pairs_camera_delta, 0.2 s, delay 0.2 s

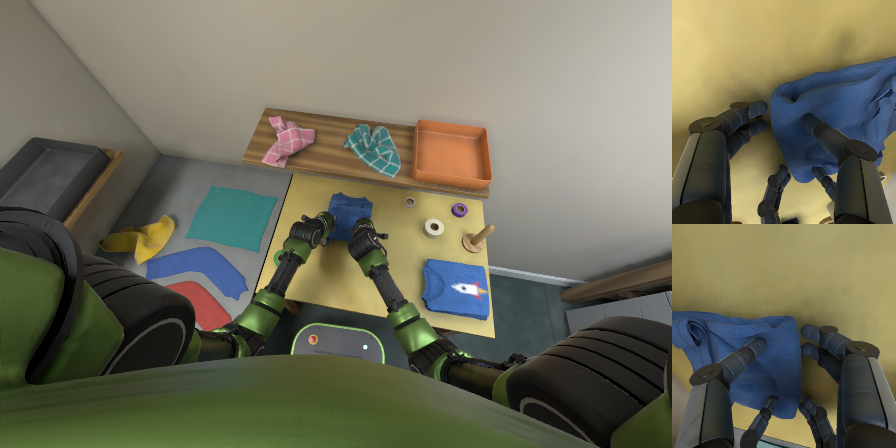R 91 53 973, 0 24 97, -14 96 -24, 37, tips 0 -28 145, 12 26 146, -12 26 146. L -24 37 981, 15 29 94, 46 -87 19, 37, tips 0 28 145, 12 -26 146, -12 -27 146. Base. Camera 911, 0 -46 -89

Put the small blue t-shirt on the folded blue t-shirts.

R: position x=+0 y=-1 z=+3 grip=-11 thumb thumb_x=+0 thumb_y=+9 thumb_z=-2 index index_x=+0 index_y=-7 index_z=-2 middle middle_x=+0 middle_y=-7 middle_z=-2 | L: position x=+1 y=-1 z=+2 grip=-11 thumb thumb_x=+0 thumb_y=-9 thumb_z=-3 index index_x=+0 index_y=+6 index_z=-1 middle middle_x=+0 middle_y=+6 middle_z=-1 | base forward=+0 left=+0 turn_left=+0.0
